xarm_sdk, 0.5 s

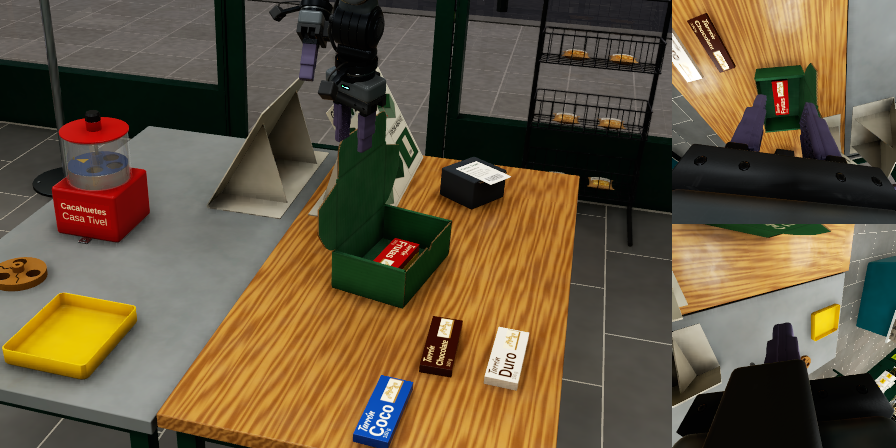R 413 102 378, 10 55 -83, 13 82 55, 0. L 314 456 383, 0 -16 -99, 76 -64 10, 40. Base. Camera 327 1838 948, 1 -88 -47, -100 -2 2
right.set_servo_cartesian([413.0, 102.2, 377.7, 146.3, 0.5, 170.4])
right.set_gripper_position(0)
left.set_servo_cartesian([314.2, 456.1, 383.0, 174.0, 6.8, 48.9])
left.set_gripper_position(366)
base.move(0.0, 0.0, 0.0)

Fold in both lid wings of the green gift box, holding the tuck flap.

right.set_servo_cartesian([342.2, 59.7, 326.2, 146.3, -19.0, 139.1])
left.set_servo_cartesian([330.2, 416.4, 363.0, 175.0, 22.6, 53.4])
base.move(-0.1, 0.0, 0.0)
